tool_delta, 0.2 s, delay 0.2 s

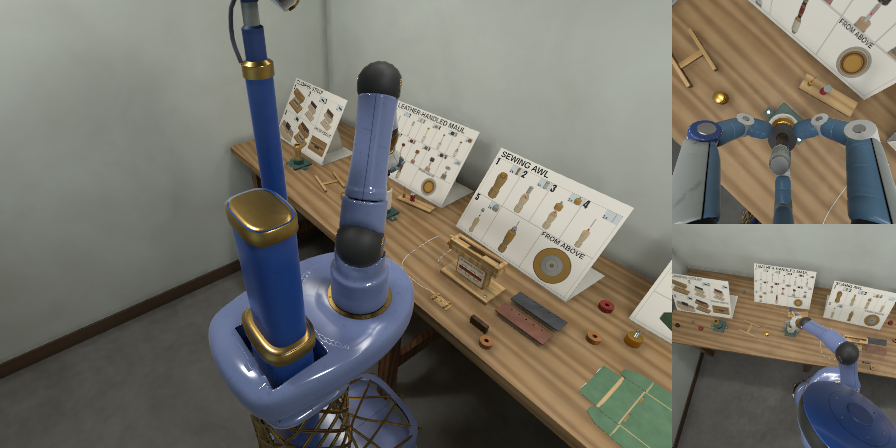R 157 694 1218, 10 88 47, 75 25 -61, 26, tips 0 -23 133, 18 9 132, -18 9 132. Base. Camera 1659, -1 60 80, 100 3 0

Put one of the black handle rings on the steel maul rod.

R488508527501502500485t500503498i498498498m500499500 B500500500
